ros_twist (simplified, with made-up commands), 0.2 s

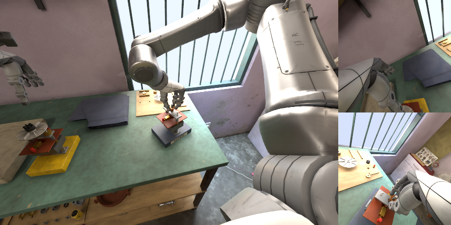R 502 -243 163, -1 -2 -100, 17 -98 2, 15, tips 16 35 134, 26 66 135, 6 66 135, -11 45 63. L 659 190 275, 0 0 -100, -100 0 0, 104, tips 9 10 133, 25 -112 135, 6 -113 135, -11 -113 131. Base. Head -27 41. Camera 131 -39 496, 67 -35 -65, -46 -89 0

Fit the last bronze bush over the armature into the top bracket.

right_twist: {linear: {x: 0.001, y: 0.000, z: -0.036}, angular: {x: 0.00, y: 0.00, z: 0.00}}
right_gripper: {position: 0.000}
right_thumb: {thumb_x: 0.000, thumb_y: 0.005, thumb_z: -0.004}
right_index: {index_x: 0.000, index_y: 0.000, index_z: 0.000}
right_middle: {middle_x: 0.000, middle_y: 0.000, middle_z: 0.000}
right_ring: {ring_x: 0.000, ring_y: 0.000, ring_z: 0.000}
left_twist: {linear: {x: 0.000, y: 0.000, z: 0.000}, angular: {x: 0.00, y: 0.00, z: 0.00}}
left_gripper: {position: 0.104}
left_thumb: {thumb_x: 0.000, thumb_y: 0.000, thumb_z: 0.000}
left_index: {index_x: 0.000, index_y: 0.000, index_z: 0.000}
left_middle: {middle_x: 0.000, middle_y: 0.000, middle_z: 0.000}
left_ring: {ring_x: 0.000, ring_y: 0.000, ring_z: 0.000}
cmd_vel: {linear: {x: 0.000, y: 0.000}, angular: {z: 0.00}}
head: {pan: 0.00, tilt: 0.00}
